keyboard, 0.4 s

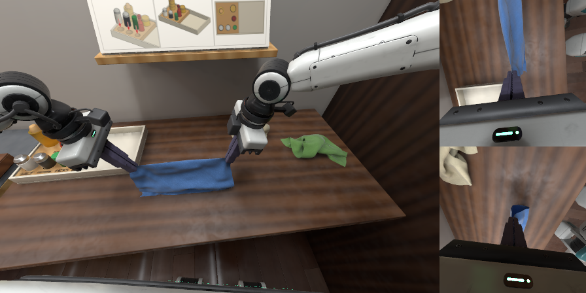R 31 385 294, -24 97 9, 11 12 -99, 2. L -258 386 261, 21 97 14, 11 11 -99, 2. Base. Head 3 49. Camera 1304, 0 75 66, 100 0 0

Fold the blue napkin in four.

R> a3 f24 w25 i1 l2 x1 L> a2 f24 w26 i1 q1 j2 x2
